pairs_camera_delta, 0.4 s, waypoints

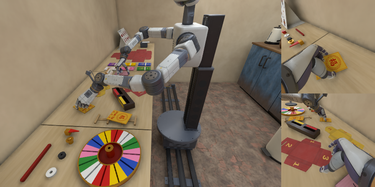R -144 -161 1121, 34 93 13, -79 36 -49, 57, tips 15 -2 124, 15 96 125, 6 44 74, -10 40 66, -21 39 60. L -368 70 848, -38 59 71, 56 -47 68, 48, tips 16 -4 124, 15 -90 125, 6 -44 74, -10 -40 66, -21 -39 59. Base. Camera 525, -4 -84 -54

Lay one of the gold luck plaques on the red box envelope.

R: position x=+0 y=+0 z=+0 rotation rx=+0.0 ry=+0.1 rz=+0.0 grip=+1 thumb thumb_x=+0 thumb_y=-1 thumb_z=+0 index index_x=+0 index_y=+1 index_z=+0 middle middle_x=+0 middle_y=+0 middle_z=-1 ring ring_x=+0 ring_y=+0 ring_z=+0 little little_x=+0 little_y=+0 little_z=+0 | L: position x=+0 y=+6 z=+3 rotation rx=-0.1 ry=+0.1 rz=+0.1 grip=+1 thumb thumb_x=+0 thumb_y=+0 thumb_z=+0 index index_x=+0 index_y=+0 index_z=+0 middle middle_x=+0 middle_y=+0 middle_z=+0 ring ring_x=+0 ring_y=+0 ring_z=+0 little little_x=+0 little_y=+0 little_z=+0
